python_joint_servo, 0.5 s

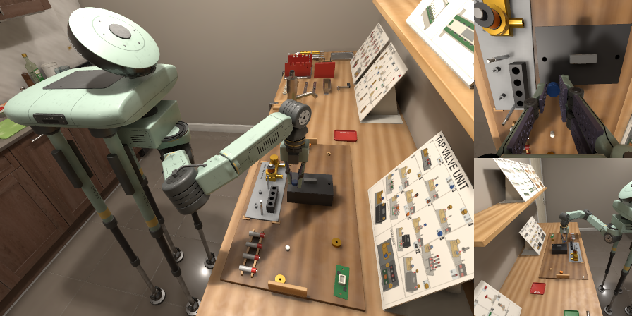R joints 61 107 -72 109 -69 101 -38, 664 -27 118, 1 -1 -100, 100 -1 1, 19. Torso joints 612. Base. Camera 723 -694 727, -28 75 -60, 96 26 -12
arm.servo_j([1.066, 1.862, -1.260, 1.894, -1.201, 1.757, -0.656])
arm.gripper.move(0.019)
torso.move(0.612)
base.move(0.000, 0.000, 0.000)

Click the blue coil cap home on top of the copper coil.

arm.servo_j([0.992, 1.927, -1.179, 2.156, -1.056, 1.674, -0.300])
arm.gripper.move(0.009)
